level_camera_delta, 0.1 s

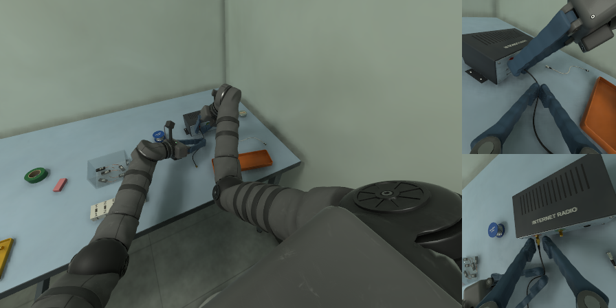R -141 530 658, -53 80 29, 82 40 41, 15. L -128 550 593, 62 40 67, 77 -14 -63, 0. Camera 577, 0 72 69, 100 0 0

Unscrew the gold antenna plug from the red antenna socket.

R501500501479500543500 L500500500500500500501
